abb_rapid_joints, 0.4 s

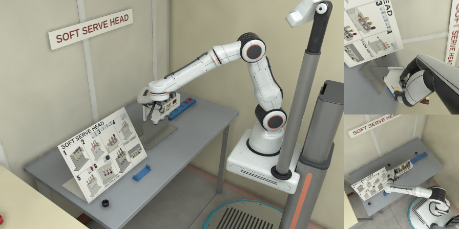R joints -35 17 105 -81 76 36, 599 131 285, -7 -64 -77, 99 -10 0, 25, tips 21 34 177, 22 99 178, 9 62 105, -14 57 94, -30 56 84. Torso joints 528. Base. Camera -150 1302 1128, 41 -74 -53, -87 -50 1
MoveAbsJ [-34.6,17.3,104.6,-80.9,76.0,36.1], vmax, fine, tool0;
g_MoveTo 24.5;
Set_thumb [21.3,34.3,176.6];
Set_index [21.7,98.7,177.9];
Set_middle [8.9,61.7,105.3];
Set_ring [-14.1,57.3,93.5];
Set_little [-30.0,55.9,84.1];
Set_torso [528.3];
Set_base [0.0,0.0,0.0];

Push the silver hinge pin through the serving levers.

MoveAbsJ [-33.1,15.6,107.0,-81.1,74.3,36.6], vmax, fine, tool0;
g_MoveTo 24.2;
Set_thumb [21.3,33.8,176.6];
Set_index [21.5,98.5,177.8];
Set_middle [8.9,62.2,104.8];
Set_ring [-14.1,57.2,92.9];
Set_little [-29.6,56.0,84.2];
Set_base [0.1,0.0,0.0];
